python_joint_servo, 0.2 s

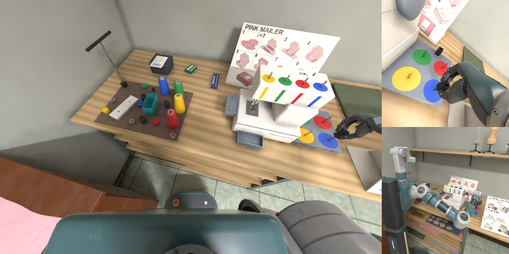R joints 139 119 -123 96 68 -67 2, 362 -617 88, 0 0 -100, 94 -35 0, 19, tips 15 28 124, 24 63 125, 6 63 125, -10 43 56, -22 41 51. Torso joints 636. Base. Head 0 59. Camera 118 -6 542, 52 0 -86, 0 -100 0
arm.servo_j([2.433, 2.081, -2.143, 1.676, 1.183, -1.166, 0.027])
arm.gripper.move(0.019)
arm.move_thumb(0.015, 0.028, 0.124)
arm.move_index(0.024, 0.063, 0.125)
arm.move_middle(0.006, 0.063, 0.125)
arm.move_ring(-0.010, 0.043, 0.056)
arm.move_little(-0.022, 0.041, 0.051)
torso.move(0.636)
base.move(0.000, 0.000, 0.000)
head.move(-0.001, 1.027)

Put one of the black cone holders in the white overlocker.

arm.servo_j([2.432, 2.084, -2.145, 1.675, 1.183, -1.160, 0.025])
arm.gripper.move(0.005)
arm.move_thumb(0.016, 0.040, 0.121)
arm.move_index(0.023, 0.057, 0.123)
arm.move_middle(0.006, 0.057, 0.123)
arm.move_little(-0.021, 0.041, 0.052)
